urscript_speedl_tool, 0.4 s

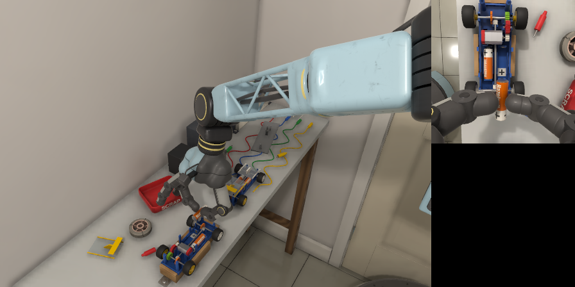R -34 637 608, -16 98 -13, -81 -5 59, 7, tips 0 -17 158, 30 95 176, 0 12 160, -30 95 176. Camera 730, 1 58 81, 100 -1 0

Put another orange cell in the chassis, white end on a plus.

speedl(in_tool([0.075, 0.001, 0.061, 0.35, -0.05, 0.02]), a=5)
rq_move(255)
set_thumb([0.000, 0.000, 0.000])
set_index([0.000, 0.000, 0.000])
set_middle([0.000, 0.000, 0.000])
set_ring([0.000, 0.000, 0.000])
